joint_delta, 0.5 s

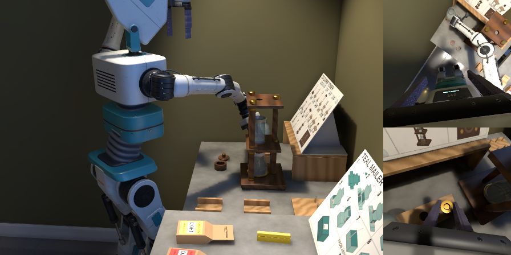R joints 82 2 -124 39 84 -75 -60, 622 -221 793, 13 -48 -87, -97 -26 1, 38. L joints 156 5 -103 66 -26 110 -115, 303 4 1350, 0 0 -100, 0 -100 0, 128. Torso joints 381. Base. Camera -721 -1444 1555, 56 75 -34, 79 -61 -3

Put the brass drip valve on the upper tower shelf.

R624579541674499423526491 L501500500501500500501500 B500500500
